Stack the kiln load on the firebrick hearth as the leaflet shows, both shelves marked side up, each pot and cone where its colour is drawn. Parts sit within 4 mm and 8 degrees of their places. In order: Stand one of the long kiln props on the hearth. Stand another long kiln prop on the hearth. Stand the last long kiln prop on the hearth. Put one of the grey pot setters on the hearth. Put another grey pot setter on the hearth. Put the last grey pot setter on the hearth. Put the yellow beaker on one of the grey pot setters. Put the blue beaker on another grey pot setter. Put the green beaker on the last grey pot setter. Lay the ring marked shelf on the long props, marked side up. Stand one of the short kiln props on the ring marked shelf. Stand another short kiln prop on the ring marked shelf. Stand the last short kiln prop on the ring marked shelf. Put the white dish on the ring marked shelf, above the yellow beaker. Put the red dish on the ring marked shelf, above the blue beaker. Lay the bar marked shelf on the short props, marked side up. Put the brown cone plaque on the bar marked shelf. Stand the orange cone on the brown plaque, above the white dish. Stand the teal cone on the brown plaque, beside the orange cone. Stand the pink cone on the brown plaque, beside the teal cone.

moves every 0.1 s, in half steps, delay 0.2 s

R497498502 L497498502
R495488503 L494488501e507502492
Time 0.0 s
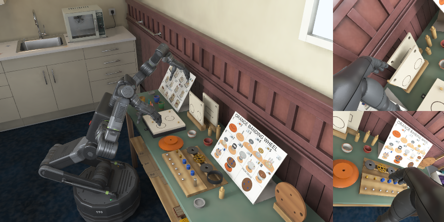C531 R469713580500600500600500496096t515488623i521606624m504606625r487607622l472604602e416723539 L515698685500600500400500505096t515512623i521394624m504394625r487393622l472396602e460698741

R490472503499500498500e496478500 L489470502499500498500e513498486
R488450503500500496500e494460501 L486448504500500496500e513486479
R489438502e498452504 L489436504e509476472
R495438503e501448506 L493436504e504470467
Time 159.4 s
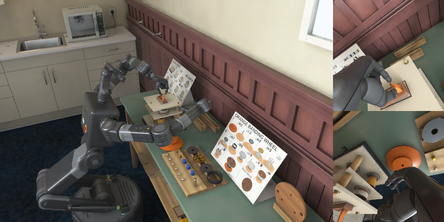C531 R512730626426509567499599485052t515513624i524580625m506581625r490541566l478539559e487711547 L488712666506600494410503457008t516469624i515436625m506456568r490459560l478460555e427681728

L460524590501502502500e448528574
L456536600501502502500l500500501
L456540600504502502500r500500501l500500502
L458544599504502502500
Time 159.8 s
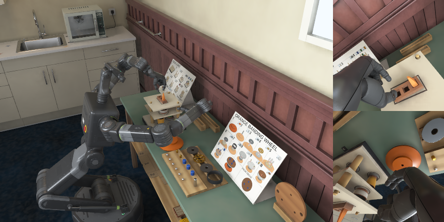C531 R512730626426509567499599485052t515513624i524580625m506581625r490541566l478539559e487711547 L483712678505600495410503457012t515472624i515434625m506456574r490460565l478461558e419684738

L457548597504502502500
L457550597502502503500e422554561
L457552597502502503500e417556556
L459554596502502503500e413556549
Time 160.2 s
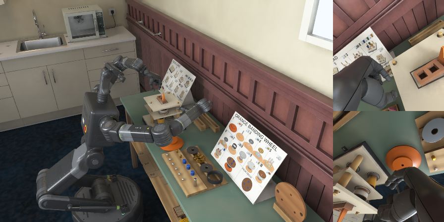C531 R512730626426509567499599485052t515513624i524580625m506581625r490541566l478539559e487711547 L475721698504600496409503459012t515472624i515434625m506456574r490460566l478461560e406694753

L459556593504502502500
L461558592504502502500
L460564590
L463566587501502502500
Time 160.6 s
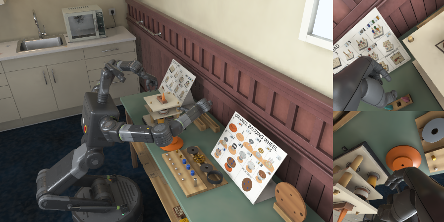C531 R512729626426509567499599485052t515513624i524580625m506581625r490541566l478539559e487711547 L467732717502600498408501460012t515472624i515434625m506456574r490460566l478461560e389705763

L465568576502502503500
L472568563
L478564545503502501500
L487554529
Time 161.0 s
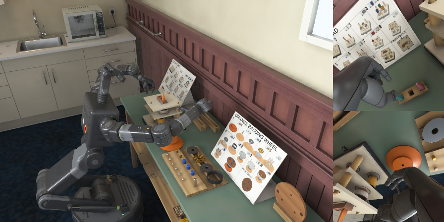C531 R511729626426509567499599485052t515513624i524580625m506581625r490541566l478539559e487711547 L459745734501600499408500462012t515472624i515434625m506456574r490460566l478461560e371716767

L493536511
L497516502
hold
hold
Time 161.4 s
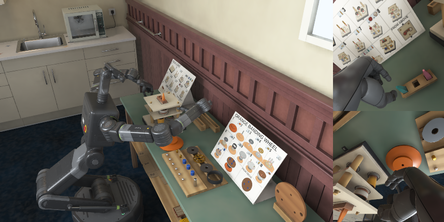C531 R511729626426509567499599485052t515513624i524580625m506581625r490541566l478539559e487711547 L457756741500600500407500463012t515472624i515434625m506456574r490460566l478461560e363722767

hold
hold
hold
L501498497
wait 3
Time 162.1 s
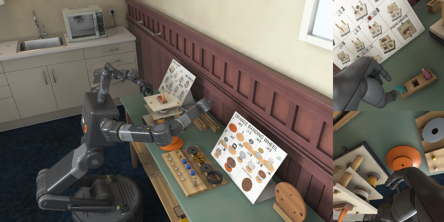C531 R512729626426509567499599485052t515513624i524580625m506581625r490541566l478539559e487711547 L457757741500600500407500463012t515472624i515434625m506456574r490460566l478461560e363722767

L499514498t500499500i500502500
L501532497t500490497i501510497m500500499r500500499l501499499
L501546497t500498500i500502500m500500501r499500500l501500500
L499544498t501494499i501506499m499500500r500500499l501500499
L497530499500500500500t502485495i503515494m500500498r500500498l500500498
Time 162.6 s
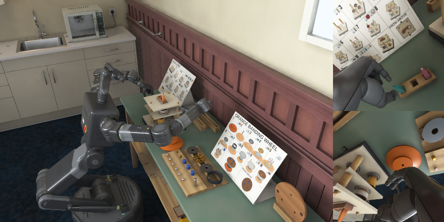C531 R512729626426509567499599485052t515513624i524580625m506581625r490541566l478539559e487711547 L457760740500600500407500463008t515470624i515437625m507456574r490460566l478461560e363722767

L497516499t500499501i500502501m500500501r501500500l500499500
L499506498t499503501i499497501m500500501r500500501l500500501
Lt501487496i502512496m500500499r500500499l500500499
Lt504468485i506531484m500500497r500500497l500500497
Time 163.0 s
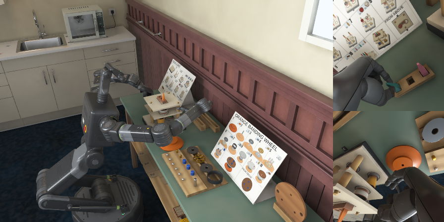C531 R511729626426509567499599485052t515513624i524580625m506581625r490541566l478539559e487711547 L457766740500600500407500462000t516464623i517444623m506456573r490460565l479461558e363724767

Lt506462478i508536477l501500497
Lt505463479m500500497r500500497l501499497
L497484499i508535478m500500497r500500497
L499462498m500500497l500500498e501484502
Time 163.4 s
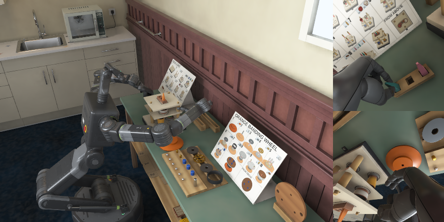C531 R512730626426509567499599485052t515513624i524580625m506581625r490541566l478539559e487711547 L457767740500600500407500462000t515463623i517445624m506456571r490460563l479461557e363724767

L500436493t505465481i507534479m500500497r500500497l500500498
L504412484t505468483i507532481m500500497l500500498
L511402471t505470485i506530483m500500497r500499497l500499498
L519398457t505472487i506528485m500500497l500499498
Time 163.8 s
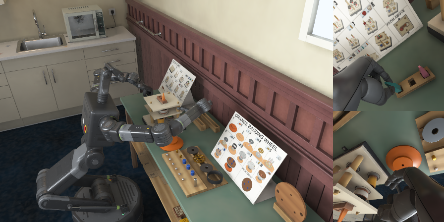C531 R512729626426509567499599485052t515513624i524580625m506581625r490541566l478539559e487711547 L457761740500600500407500462000t515462623i516444624m506456568r491460560l479460554e364722767

L524404442t504474488i505526486m500500497
Re501502502 L526408434i505525487m500499498r499499499l500499499e579442489
L529416427t504475489i505524488m500499498e581436480
L530420425t504476489r499499499
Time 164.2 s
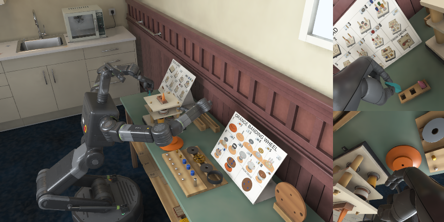C531 R512730626426509567499599485052t515513624i524580625m506581625r490541566l478539559e487711547 L460742732500600500407500462000t515462623i516444624m507456564r491459557l478459552e374715767

L533426418t504475489i505525488r500498499
L534432415
L534436411t504474488i505526486
L534440408e577440446
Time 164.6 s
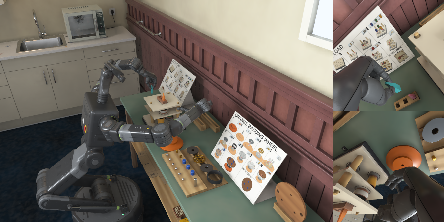C531 R512730626426509567499599485052t515513624i524580625m506581625r490541566l478539559e487711547 L467726718500600500407500462000t515462623i516444624m507455563r490458556l478458551e390702762

L536446407t505476489i505524488e573442439
L537450404e570446434
L537458404i504523488e566454431
L538464406e562458427
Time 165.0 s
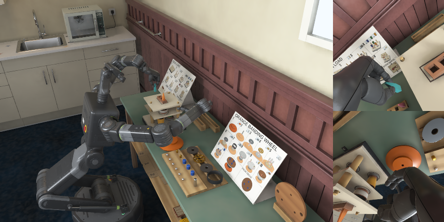C531 R512730626426509567499599485052t515513624i524580625m506581625r490541566l478539559e487711547 L474715700500600500407500463000t515463623i517445624m507455562r490457556l478458551e406690751

L534478415t504476490
L528490426
L521504444499502498500
L511518463
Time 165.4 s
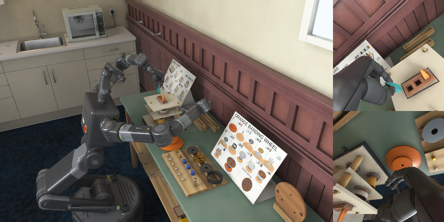C531 R512730626426509567499599485052t515513624i524580625m506581625r490541566l478539559e487712547 L482708681499600500407500462000t515463623i517444624m507455562r490457556l478458551e418681737

L505520481
L500512493
hold
hold
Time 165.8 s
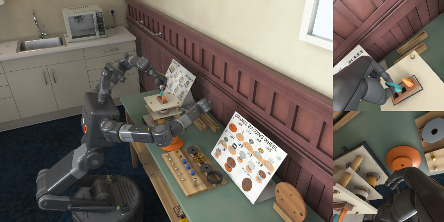C531 R512730626426509567499599485052t515513624i524580625m506581625r490541566l478539559e487712547 L485711672500600500407500463000t515463623i517445624m507455562r490457556l478458551e424681731

Lt504477490i503522489
hold
hold
L498498504
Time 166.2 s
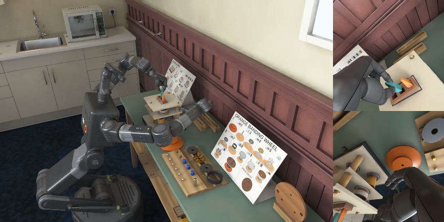C531 R512730626426509567499599485052t515513624i524580625m506581625r490541566l478539559e487711547 L485711672500600500407500463000t515463623i518445624m507455562r490457556l478458551e424681731

L496498505t505476489i502523488
hold
hold
hold
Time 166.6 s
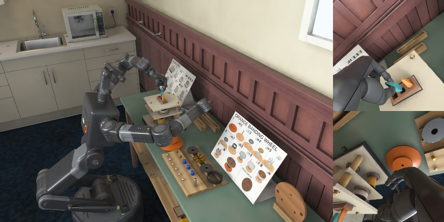C531 R512730626426509567499599485052t515513624i524580625m506581625r490541566l478539559e487712547 L485711672500600500407500463000t515463623i518445624m507455562r490457556l478458551e424681731

L497500499500490500500
L496502498501480497500
L495504496502470496500
L494504497502466496500e498470469
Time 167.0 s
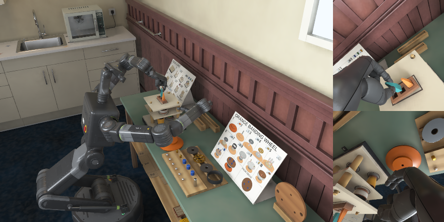C531 R512730626426509567499599485052t515513624i524580625m506581625r490541566l478539559e487712547 L485711672500600500409500460000t516463623i517445624m507455562r490457556l478458551e424681731

L495508499501474497500e492470475
L496510500e491482489
L497516502e499498498
L498514504
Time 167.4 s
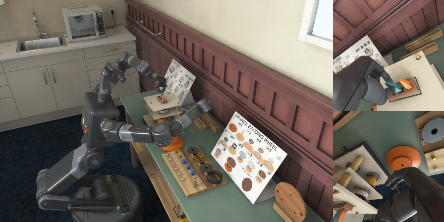C531 R512729626426509567499599485052t515513624i524580625m506581625r490541566l478539559e487711547 L485713672502600501418503443000t516463623i517445624m507455562r490457556l478458551e424676726

L498512501
L497510499
L497506499
hold
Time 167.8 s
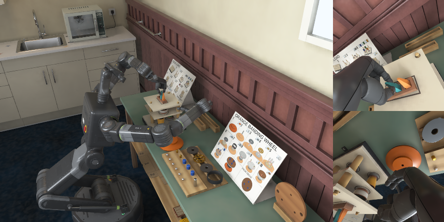C531 R512730626426509567499599485052t515513624i524580625m506581625r490541566l478539559e487711547 L485716672502600501418502443000t516463623i517445624m507455562r490457556l478458551e424676726

Lt506475489
hold
hold
L498498504500506500500
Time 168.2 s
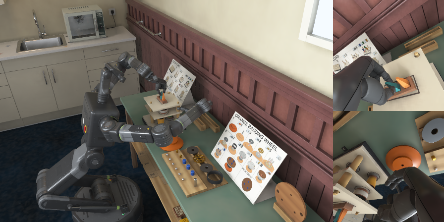C531 R512730626426509567499599485052t515513624i524580625m506581625r490541566l478539559e487711547 L485717672502600501418502443000t516463623i517444624m507455562r490457556l478458551e424677726

L499498503500514500500
L499498503500520500500
L500498504500520500500
L500498504499520498500
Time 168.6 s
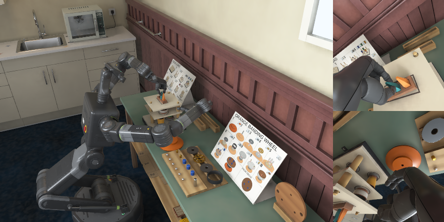C531 R512730626426509567499599485052t515513624i524580625m506581625r490541566l478539559e487711547 L485717672502600501414502448000t517463623i517445624m507455562r490457556l478458551e424677727

L499496503499518498500
hold
L497498502500504500500
hold
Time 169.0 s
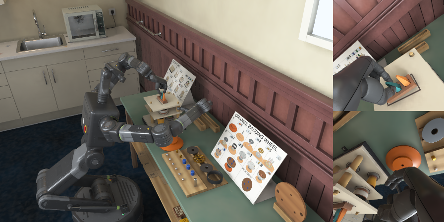C531 R512730626426509567499599485052t515513624i524580625m506581625r490541566l478539559e487711547 L486717672503600501409503460000t518463623i517445624m507455562r490457556l478458551e423680731

Lt503475489
hold
L498498501500502500500t502480491i503519491
L498498501500508500500t501483493i502516493
L497498502500512500500t501485494i502514494
L497498502500512500500t501486495i502513495
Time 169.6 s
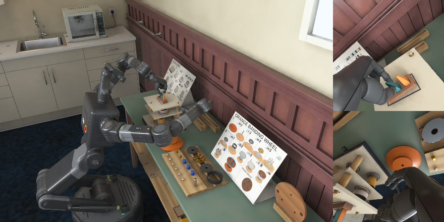C531 R512730626426509567499599485052t515513624i524580625m506581625r490541566l478539559e487711547 L486717672503600501408503461000t518463623i516445624m507455562r490457556l478458551e423680731

L497498502500512500500t501488496i502512496
L497498502500512500500t501489496i502511496
L497498502499508498500
Lt501490497i502511496
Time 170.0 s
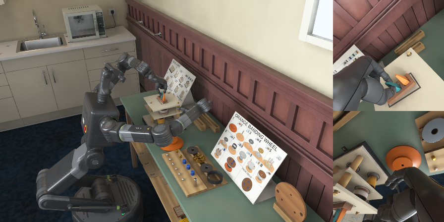C531 R512730626426509567499599485052t515513624i524580625m506581625r490541566l478539559e487711547 L486717673502600501405502468000t517463623i516444625m507455562r490457556l478458551e422681733

L497498502500502500500t500490497i502510496
hold
hold
L498498501500506500500
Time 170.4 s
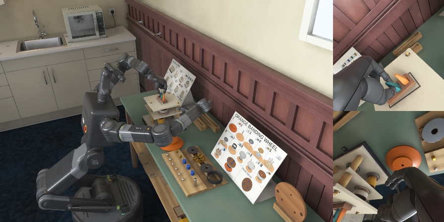C531 R512730626426509567499599485052t515513624i524580625m506581625r490541566l478539559e487711547 L485717673503600500404503472000t517464624i516444625m507455562r490457556l478458551e422682735

L498498501500512500500t500490497
L498498501500518500500e492506514
L496498500499518498500
L496496500
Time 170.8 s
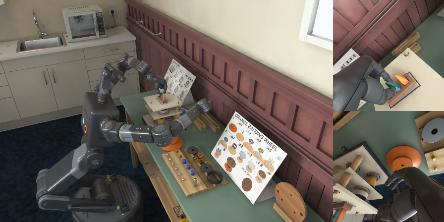C531 R512730626426509567499599485052t515513624i524580625m506581625r490541566l478539559e487711547 L486717673502600500403502476000t517464624i517444625m507455562r490457556l478458551e422683735

L497498502500504500500
L498498501
hold
hold
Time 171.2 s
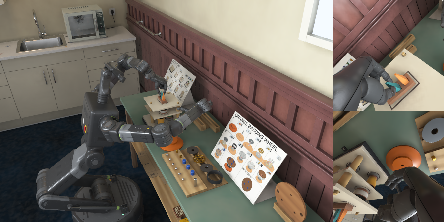C531 R512730626426509567499599485052t515513624i524580625m506581625r490541566l478539559e487711547 L485717673503600500401503484000t517464624i517444625m507455562r490457556l478458551e420684737

L497498502500490500500
L497498502500480500500
L497498499500476500500
L497498499500476500500t500493498i501507498
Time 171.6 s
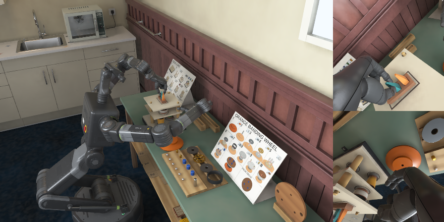C531 R512730626426509567499599485052t515513624i524580625m506581625r490541566l478539559e487711547 L485717673502600500402502482000t517464624i517444625m507455562r490457556l478458551e421683737

Lt500498499i500502499
Lt500501500i500499500
Lt500501500i500499500
Lt501502500i500498500
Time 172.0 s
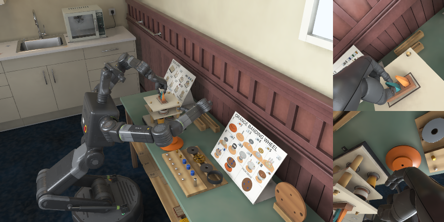C531 R512730626426509567499599485052t515513624i524580625m506581625r490541566l478539559e487711547 L485717673502600501405502468000t516464624i517443625m507455562r490457556l478458551e422681733

Lt501502500i500498500
Lt500503500i499497500
Lt499503500i499497500m500501503r500502502l500501502
Lt499503500i499497500m500501504r500501504l501502503
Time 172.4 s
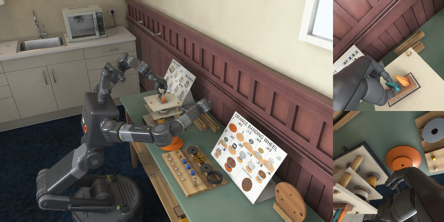C531 R512730626426509567499599485052t515513624i524580625m506581625r490541566l478539559e487711547 L485717673502600501405502468003t517466624i517441625m507455562r490457556l478458551e422681733

L497498502499498498500t499502500m500501508r500503505l501502505
Li499498500r500501506l500501504
Lm500500504r500500504
Lm500500502r500500504l500500502
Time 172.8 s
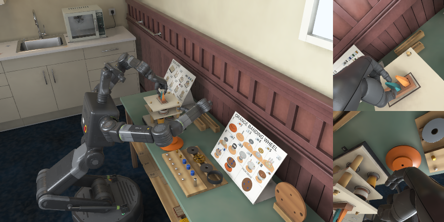C531 R512730626426509567499599485052t515513624i524580625m506581625r490541566l478539559e487711547 L485717673502600500406502467007t516470624i516437625m507456567r490459560l479460554e422681733

Lm500500502r500500502
Lr500500502l501500502
Lm499500502
L498486501m499500502r500500501
L498462501503502501500l500500501
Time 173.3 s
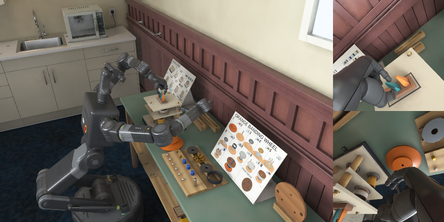C531 R512730626426509567499599485052t515513624i524580625m506581625r490541566l478539559e487711547 L485717673503600500406503467008t516470624i515436625m507457572r490460565l478461558e422681733

L495448507
L489450518500500500500
L480472542t499503500i500498500
L469498567e459514549
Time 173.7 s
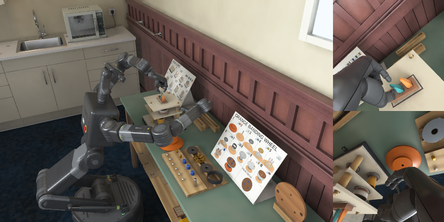C531 R512730626426509567499599485052t515513624i524580625m506581625r490541566l478539559e487711547 L485711673502600501405503468008t516470624i515436625m506457574r490460566l479460559e421679732

L463528587500498500500e447530568
Re498494501 L458548594
L458564591499498503500
L460572586499498503500
